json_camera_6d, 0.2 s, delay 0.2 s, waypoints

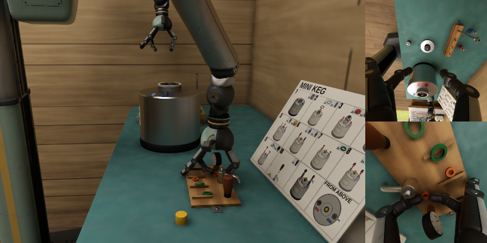R 95 153 829, -2 96 28, -94 -12 33, 10, tips 0 -16 129, 23 90 140, 0 12 130, -23 92 138. L -92 -349 1366, 3 100 5, 99 -4 13, 57, tips 0 38 145, 23 -101 131, 0 -37 146, -23 -100 132. Base. Camera 388, 0 -96 -28
{"right": {"position": [0.095, 0.153, 0.829], "rotation": [-0.349, 0.259, -0.901, -0.937, -0.117, 0.329], "gripper": 0.010, "thumb": [0.000, -0.016, 0.129], "index": [0.023, 0.090, 0.140], "middle": [0.000, 0.012, 0.130], "ring": [-0.023, 0.092, 0.138]}, "left": {"position": [-0.092, -0.349, 1.366], "rotation": [-0.130, -0.045, 0.990, 0.991, -0.037, 0.129], "gripper": 0.057, "thumb": [0.000, 0.038, 0.145], "index": [0.023, -0.101, 0.131], "middle": [0.000, -0.037, 0.146], "ring": [-0.023, -0.100, 0.132]}, "base": [0.000, 0.000, 0.000]}

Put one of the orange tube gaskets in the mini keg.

{"right": {"position": [0.096, 0.138, 0.825], "rotation": [-0.350, 0.258, -0.900, -0.937, -0.105, 0.334], "gripper": 0.000, "thumb": [0.000, -0.014, 0.128], "index": [0.023, 0.091, 0.138], "middle": [0.000, 0.007, 0.127], "ring": [-0.023, 0.092, 0.138]}, "left": {"position": [-0.092, -0.349, 1.366], "rotation": [-0.122, -0.048, 0.991, 0.992, -0.034, 0.120], "gripper": 0.058, "thumb": [0.000, 0.039, 0.145], "index": [0.023, -0.103, 0.128], "middle": [0.000, -0.037, 0.146], "ring": [-0.023, -0.104, 0.128]}, "base": [0.000, -0.001, 0.000]}
